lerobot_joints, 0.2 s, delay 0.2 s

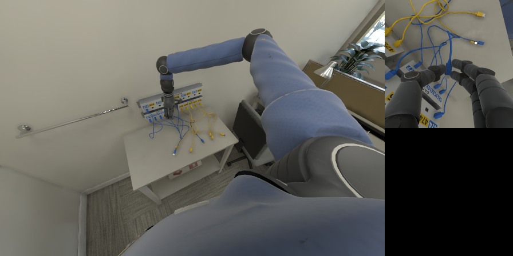R joints 92 38 -105 98 -73 -2 7, 786 -200 251, 3 4 -100, -80 60 0, 9, tips 0 -17 176, 15 15 178, -15 14 177. Torso joints 892. Base. Head -27 51. Camera 127 -40 921, 56 -28 -78, -45 -89 0
{"j1.pos": 91.5, "j2.pos": 37.8, "j3.pos": -105.4, "j4.pos": 98.4, "j5.pos": -72.9, "j6.pos": -1.7, "j7.pos": 6.8, "grip.pos": 6, "thumb_x.pos": 0.0, "thumb_y.pos": -17.0, "thumb_z.pos": 175.9, "index_x.pos": 15.2, "index_y.pos": 14.8, "index_z.pos": 177.7, "middle_x.pos": -15.2, "middle_y.pos": 13.8, "middle_z.pos": 177.5, "t1.pos": 891.7, "forward.pos": 0.0, "left.pos": 0.0, "turn_left.pos": 0.0, "pan.pos": -26.9, "tilt.pos": 51.0}

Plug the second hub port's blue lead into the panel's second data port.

{"j1.pos": 90.1, "j2.pos": 34.2, "j3.pos": -100.9, "j4.pos": 93.3, "j5.pos": -77.3, "j6.pos": -2.9, "j7.pos": 39.1, "grip.pos": 0, "thumb_x.pos": 0.0, "thumb_y.pos": -1.1, "thumb_z.pos": 168.9, "index_x.pos": 15.2, "index_y.pos": 1.2, "index_z.pos": 172.0, "middle_x.pos": -15.2, "middle_y.pos": 2.7, "middle_z.pos": 172.7, "t1.pos": 892.0, "forward.pos": 0.1, "left.pos": 0.1, "turn_left.pos": 0.0, "pan.pos": -26.9, "tilt.pos": 51.0}
